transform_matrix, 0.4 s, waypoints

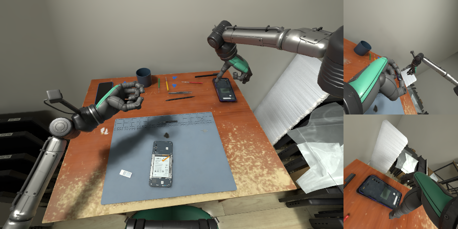R 644 -255 853, 0 0 -100, 2 -100 0, 96, tips 15 -12 123, 24 106 124, 6 106 125, -9 40 67, -21 39 60. L 444 78 958, 0 -100 0, -100 0 -1, 8, tips 17 -30 107, 18 -63 108, 6 -44 74, -10 -40 66, -22 -39 59. Base. Head 0 44. Camera 148 0 1259, 60 0 -80, 0 -100 0
right matrix: 1.000 0.024 0.001 0.644 0.024 -1.000 0.004 -0.255 0.002 -0.004 -1.000 0.853; gripper: 0.096; thumb: 0.015 -0.012 0.123; index: 0.024 0.106 0.124; middle: 0.006 0.106 0.125; ring: -0.009 0.040 0.067; little: -0.021 0.039 0.060
left matrix: -0.005 -1.000 0.000 0.444 0.001 0.000 -1.000 0.078 1.000 -0.005 0.001 0.958; gripper: 0.008; thumb: 0.017 -0.030 0.107; index: 0.018 -0.063 0.108; middle: 0.006 -0.044 0.074; ring: -0.010 -0.040 0.066; little: -0.022 -0.039 0.059
base: 0.000 0.000 0.000
head: 0.003 0.766

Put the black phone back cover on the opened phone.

right matrix: 1.000 0.016 -0.002 0.644 0.016 -1.000 0.005 -0.259 -0.002 -0.005 -1.000 0.811; thumb: 0.015 -0.010 0.124; index: 0.024 0.104 0.125; middle: 0.006 0.104 0.125; ring: -0.010 0.040 0.066
left middle: 0.006 -0.044 0.075; ring: -0.010 -0.040 0.065; little: -0.021 -0.040 0.060
head: 0.004 0.766
